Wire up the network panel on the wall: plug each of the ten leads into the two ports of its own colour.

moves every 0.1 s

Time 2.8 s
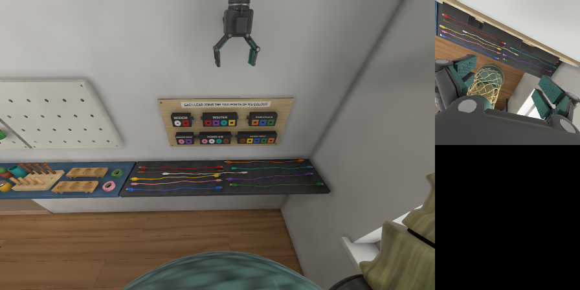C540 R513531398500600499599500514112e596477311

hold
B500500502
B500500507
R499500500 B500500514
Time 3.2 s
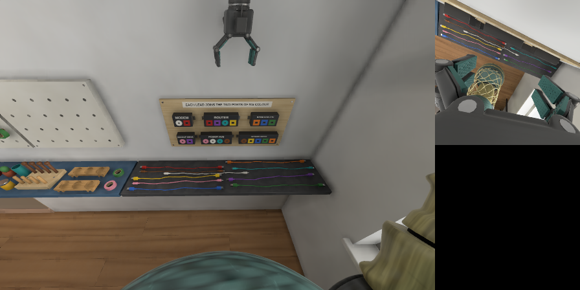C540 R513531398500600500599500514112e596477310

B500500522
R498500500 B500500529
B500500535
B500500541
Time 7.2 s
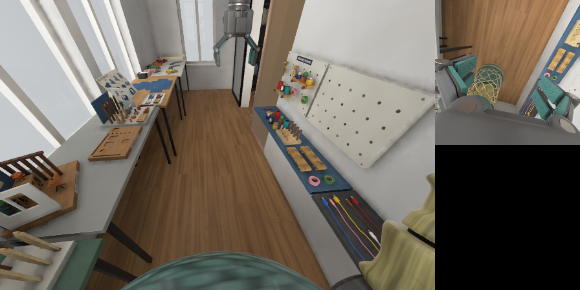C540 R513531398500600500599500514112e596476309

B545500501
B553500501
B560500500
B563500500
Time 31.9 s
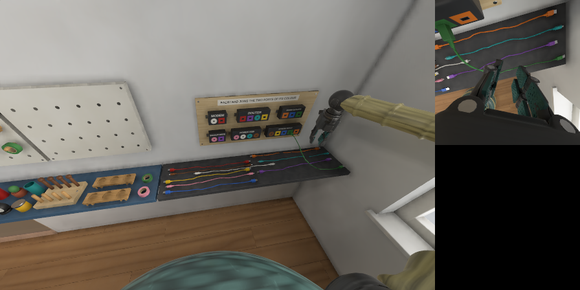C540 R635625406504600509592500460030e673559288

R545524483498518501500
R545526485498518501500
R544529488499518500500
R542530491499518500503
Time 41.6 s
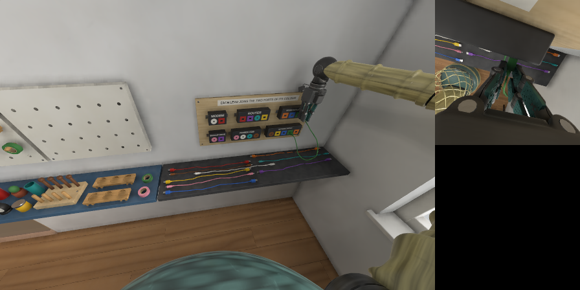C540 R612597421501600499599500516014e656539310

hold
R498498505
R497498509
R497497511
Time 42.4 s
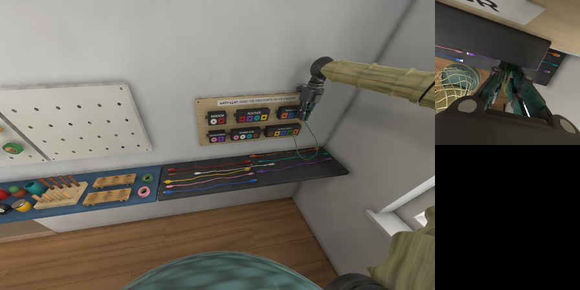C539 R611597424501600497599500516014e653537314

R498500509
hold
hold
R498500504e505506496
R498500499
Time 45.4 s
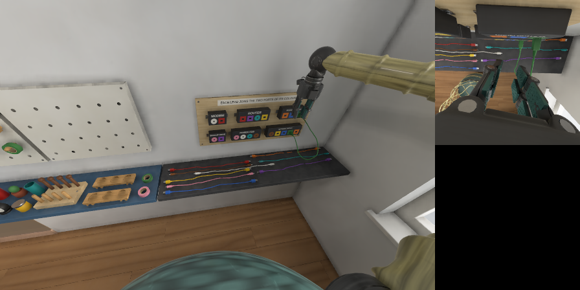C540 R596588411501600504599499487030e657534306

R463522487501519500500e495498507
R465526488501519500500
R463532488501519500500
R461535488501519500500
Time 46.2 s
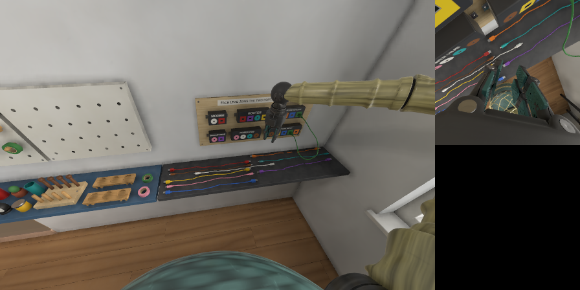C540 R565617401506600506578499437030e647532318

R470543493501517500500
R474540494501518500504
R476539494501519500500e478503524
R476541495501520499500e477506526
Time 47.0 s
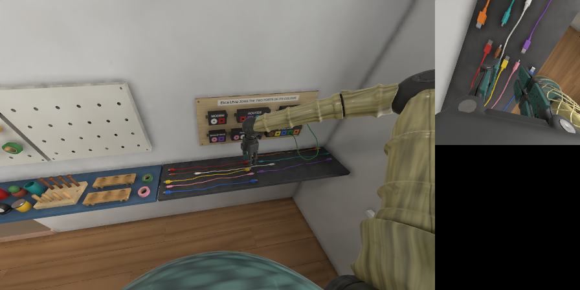C540 R544652396512599504535499406040e625537342

R482537497501514500500e477513521
R488525497500510500500e484510514
R493512498500505500500e492506507
hold
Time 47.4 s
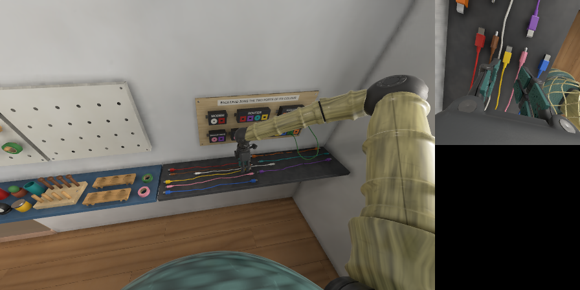C540 R537667395514599501516499401040e617541348

R499499501
hold
hold
hold
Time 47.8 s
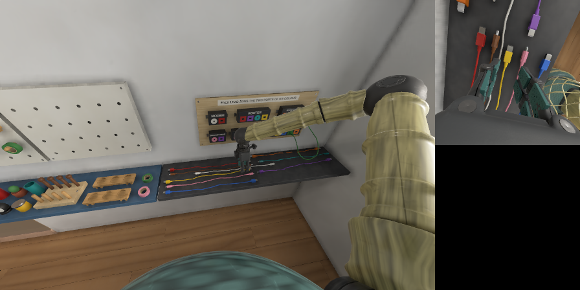C540 R537667395513599502516500401040e617541348

R502503501500499503493
R504508504500498506482
R506513505499498508500
R505515506498498509500
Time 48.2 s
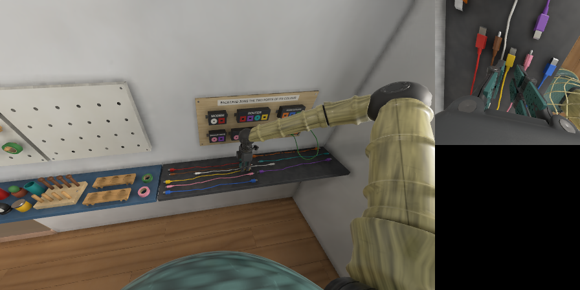C540 R538670397506600501519500402022e621545347

R503516503499498506500
R501515501e504513501
R499510500e501508502
R500506499499500500500
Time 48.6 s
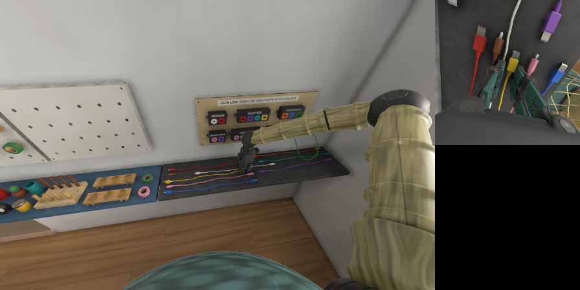C540 R539674398500600501520501402022e624550347

hold
hold
hold
R500506498499500499479
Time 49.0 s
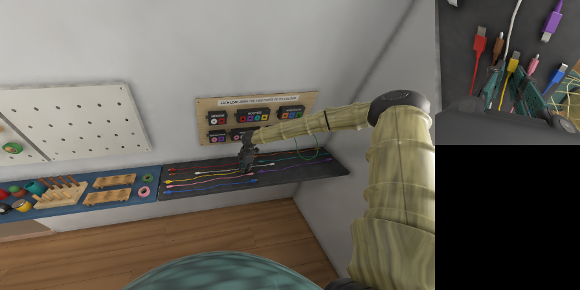C540 R539675398500600501520501402021e625550347

hold
hold
hold
hold
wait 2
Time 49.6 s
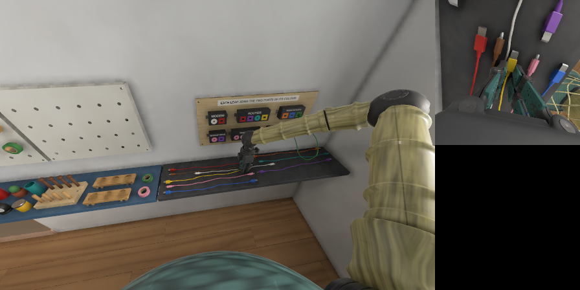C540 R539675399500600501520501402014e624550347

R500495498
R501485498
R504474498500497500500e509489490
R509470496500493499500e516488485
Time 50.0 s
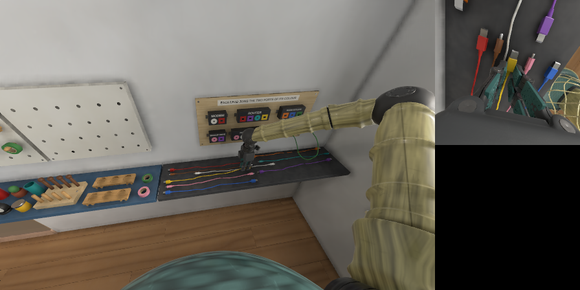C540 R540669397500600500522500402014e626546344

R518469495501488499500
R524471494501484498500
R526471493500482498500
R526471492500481498500e524494475
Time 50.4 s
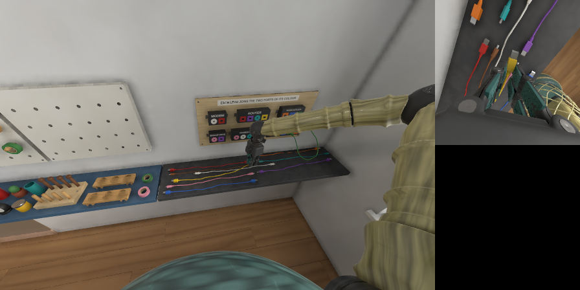C540 R549656395502600502543501410014e636541335

R527472493501481497500e526497473
R528474494501481497500
R528476496501481498500
R526477497501481498500
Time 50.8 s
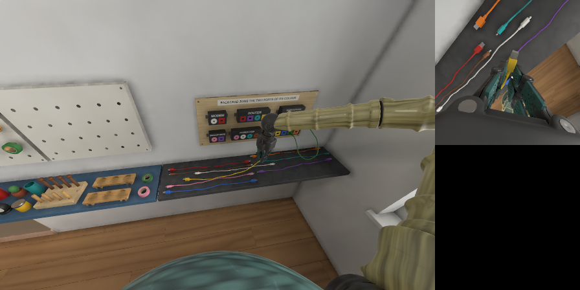C540 R561644393503600504567501426014e647540323

R524479498501481498500
R523480500501481498500e518506479
R523482501501481498500
R524485501502482498500
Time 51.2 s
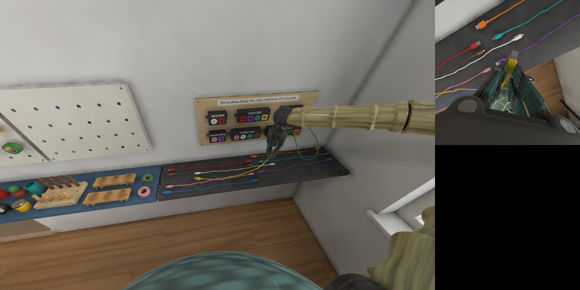C540 R572636393504600507585500448014e656542313

R523486502502482499500
R521486503502481499500
R519487505502481499500
R518489505502481498500
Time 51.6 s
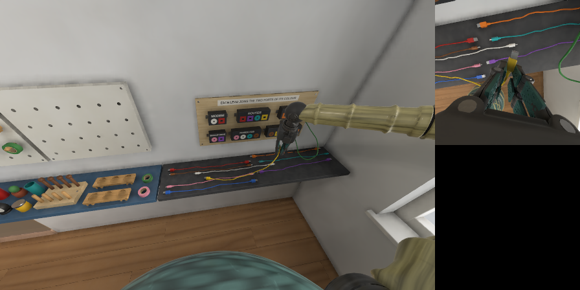C540 R581630394502599511597501474014e662545304

R519488507502481498500
R520487510503482499500e510510486
R518490515504482500500e508511490
R513493519504483500500e504507496
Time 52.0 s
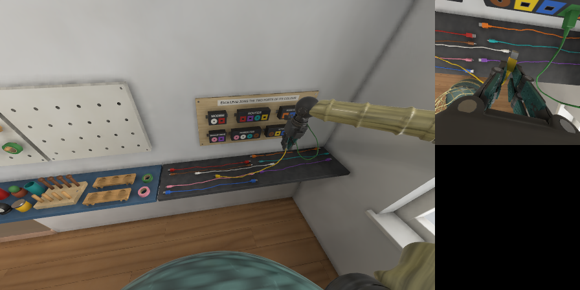C540 R590625399499599516600501502014e666549299

R507497523503487499500
R502499525502492499500
R499500525
R497502521
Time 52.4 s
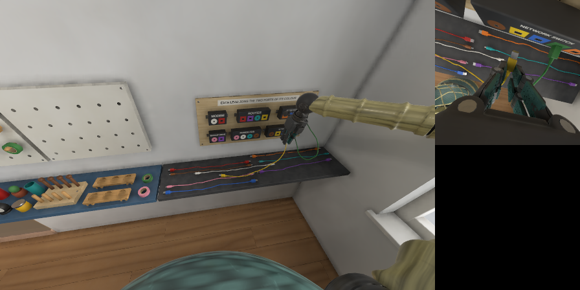C540 R592625409497598518599500515014e663547303

R497502512
hold
hold
R499499500
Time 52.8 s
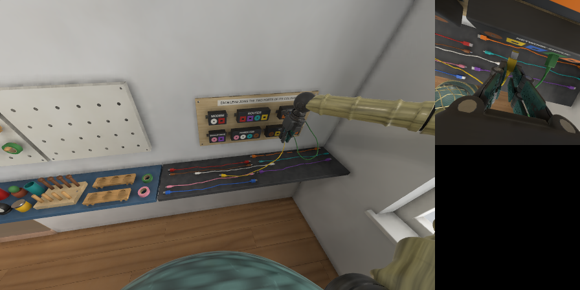C540 R591625412497598518599500515014e661546306

hold
hold
R499499499
R500499499
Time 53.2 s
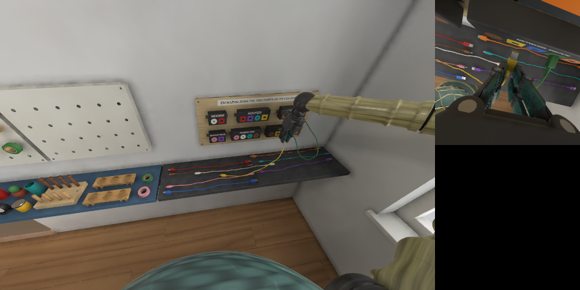C540 R591625412497598518599500515014e661545306

hold
hold
R498502503
R497506507
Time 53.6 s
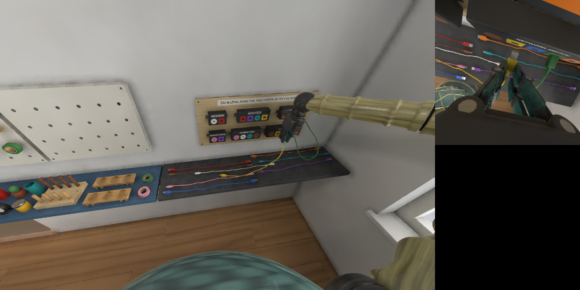C540 R591626413497598518599500515014e661545306

R497508509
R498507508
R498502505500499500500
R498498504
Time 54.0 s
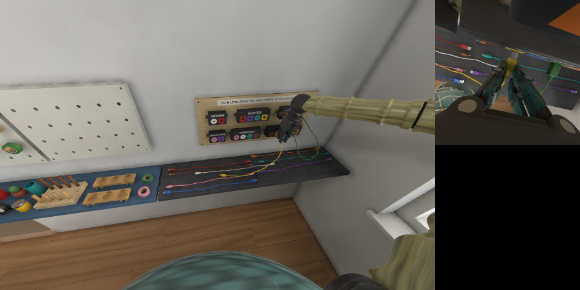C540 R590629416497598518599500516014e658545310

R498492504
R498488504
R498491504
R498496505e500503501
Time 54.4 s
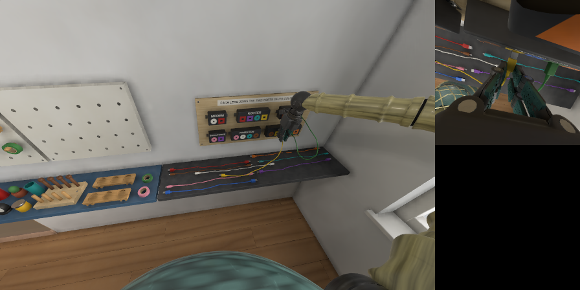C540 R590627416498599516599500516014e658544310

R498498505
hold
hold
R497498508
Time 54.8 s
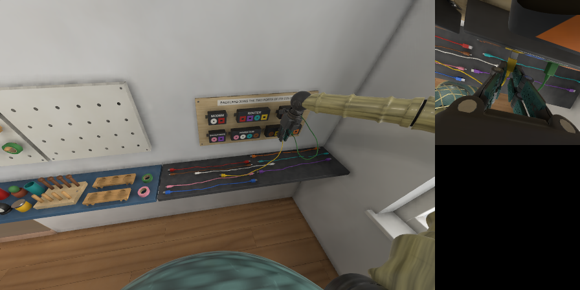C540 R590626416498599516599500516014e658544310

R497497512
R496497515
R496497518
R497500516
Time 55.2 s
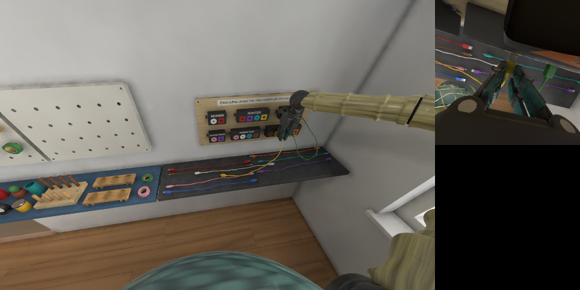C539 R590626418498599515599500516015e656543313

R497502511
hold
R497498507
hold
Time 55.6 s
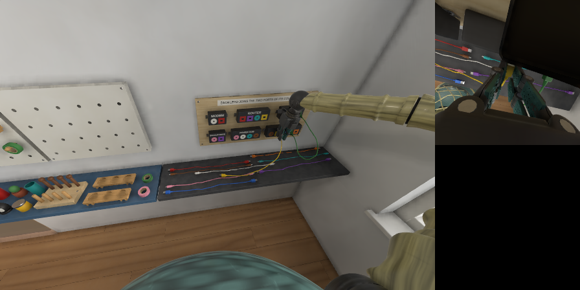C540 R590627419498599516599500516014e656543313

R498497507
hold
hold
R499498502
R500499499
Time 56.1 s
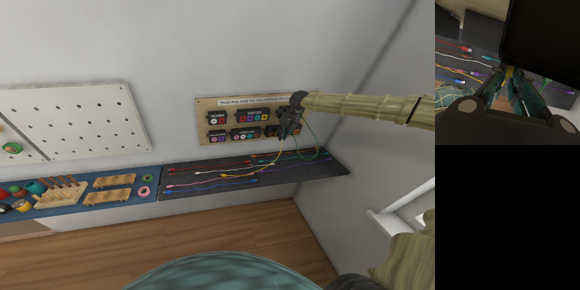C540 R590627419498599517599500516014e656543312

R500499498
hold
R500499498
hold
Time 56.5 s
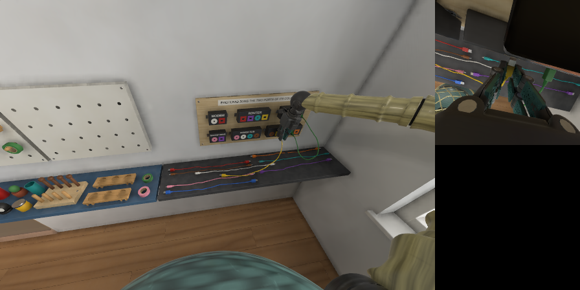C540 R590627418497598518599500516014e658544311

hold
hold
R499499499
R500499498
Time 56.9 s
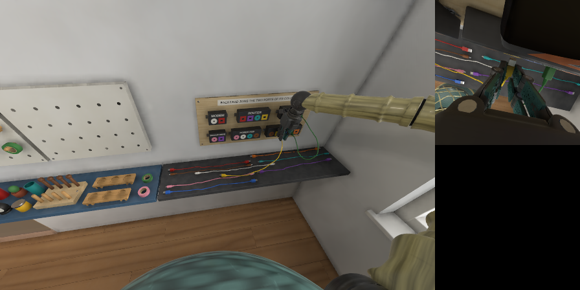C540 R590626418497598518599500516014e658544310

R500499498
hold
hold
R498499505
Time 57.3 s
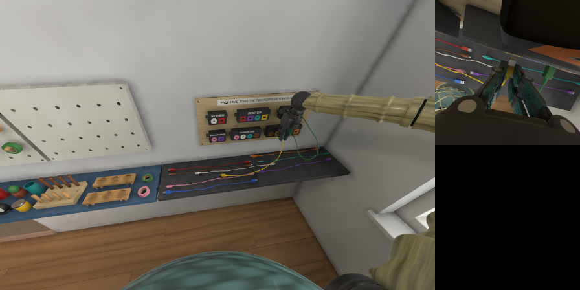C540 R590626418497598518599500516014e658544310

R498499509
hold
R499500505
R499500505
hold
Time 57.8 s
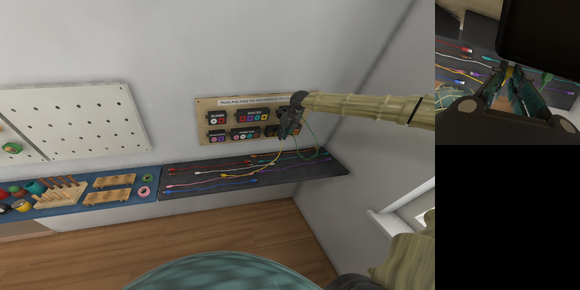C540 R590626420497598517599500516014e656543312

R499500504
R499499502
R500499500
R501499500
R501499500
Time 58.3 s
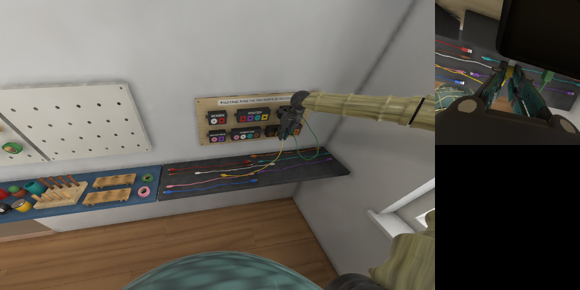C540 R590626419497598518599500516014e657543311

R502499500
hold
hold
hold
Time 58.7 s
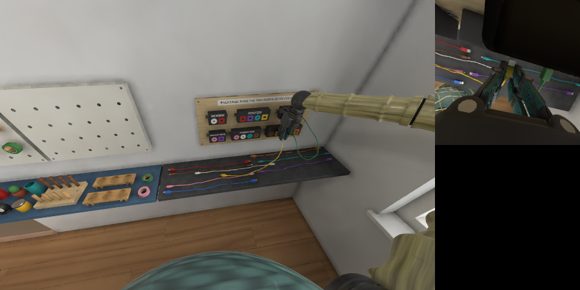C540 R591626419497598518599500516014e657543311

R500499496
R501499492e505505495
R500498485e509506489
R499497481e509506488
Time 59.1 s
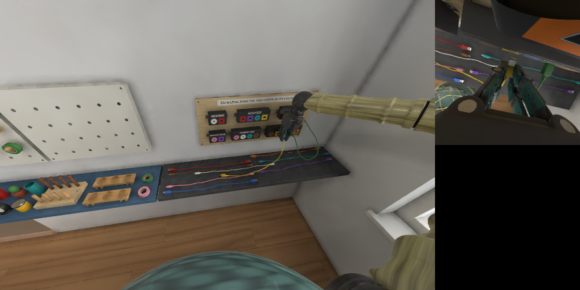C540 R591626416497598518599500516014e659545308

R498497486
hold
R499500500499500500500
hold
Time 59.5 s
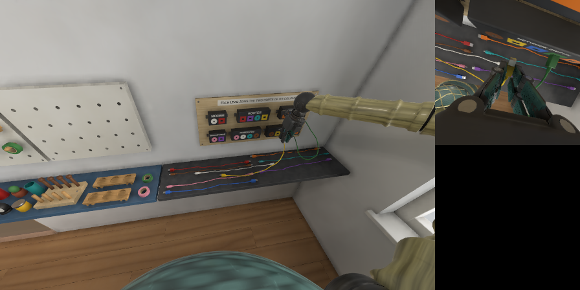C540 R591626412497598518599500516014e661546306

hold
hold
hold
R498504499500504500500
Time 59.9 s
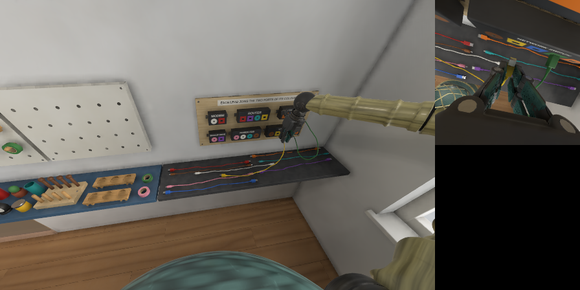C540 R591626412497598518599500516014e661546306

R497509498499508500500
R495515498498512500500
R493520498498516501500
R493521497498518501500
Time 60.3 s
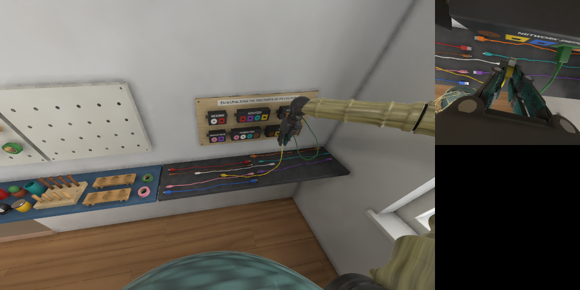C540 R589632411500599516600501498014e659545309

R494520496498518500500
R495520496497518500500e494503511
R495519496497518501500e495505510
R496518496498518501500e494501509
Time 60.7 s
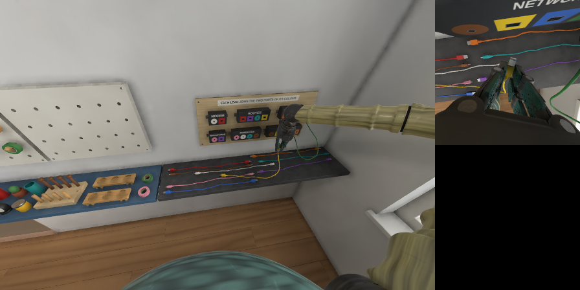C540 R588640410503599512597500474014e656546314

R497517496498518501500e494500508
R497516495498518501500e495503508
R498516495498518501500
R499516495499518501500
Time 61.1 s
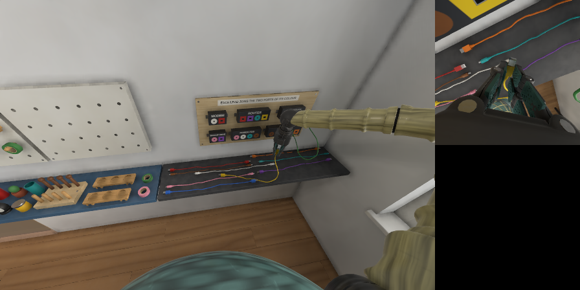C540 R586647408504600508586500449014e654546317

R499516495499518501500
R500514494499518502500
R502512494499518502500
R503511493499518502500e503508499
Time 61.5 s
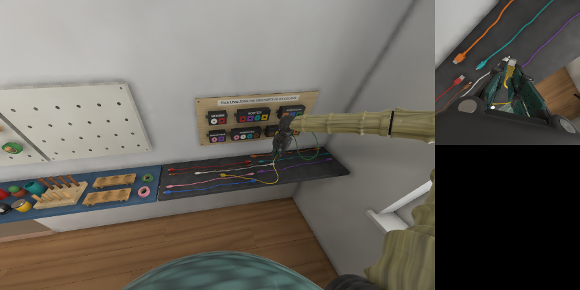C540 R587655406504600505566501425014e653547318

R503510494499518501500
R504510494499518501500
R504508494499518502500
R504507493499518502500
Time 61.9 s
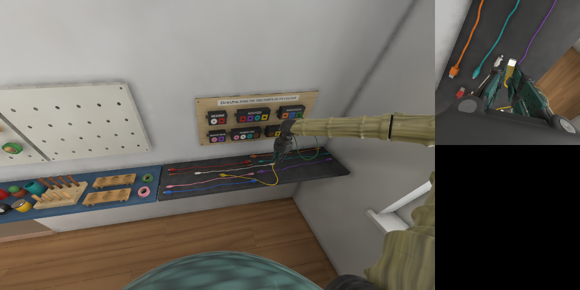C540 R589660403503600502543501410014e655549317

R503506493500518501500
R503506494499518501500e504505496
R503506492499517502500
R506508483499514504500
